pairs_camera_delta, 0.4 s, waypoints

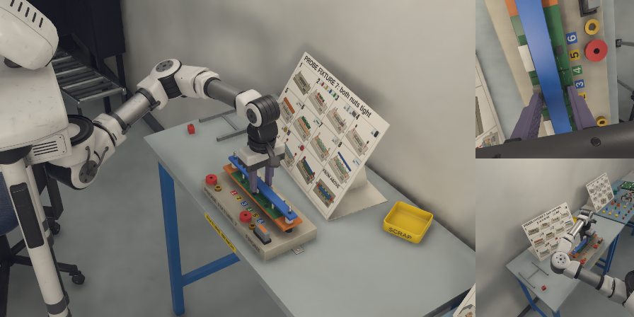R 60 65 1561, 0 79 61, -85 32 -41, 36. Base. Camera 1097, 0 -79 -61

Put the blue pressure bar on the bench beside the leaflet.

position x=+0 y=+0 z=+0 rotation rx=+0.0 ry=+0.1 rz=-0.1 grip=-36
